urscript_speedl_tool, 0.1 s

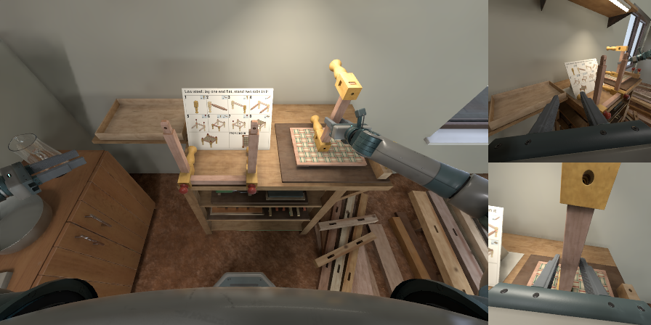R 389 580 638, -1 44 90, 100 0 1, 50. L -558 520 391, 61 24 75, 79 -16 -59, 54. Base. Head 0 54. Camera 794, 0 81 58, 100 0 0

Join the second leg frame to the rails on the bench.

speedl(in_tool([0.000, 0.000, 0.000, 0.00, 0.00, 0.00]), a=5) # right
rq_move(235) # right
speedl(in_tool([0.000, 0.000, 0.000, 0.00, 0.00, 0.00]), a=5) # left
rq_move(148) # left
set_base([0.000, 0.000, 0.00])
set_head([0.00, 0.00])
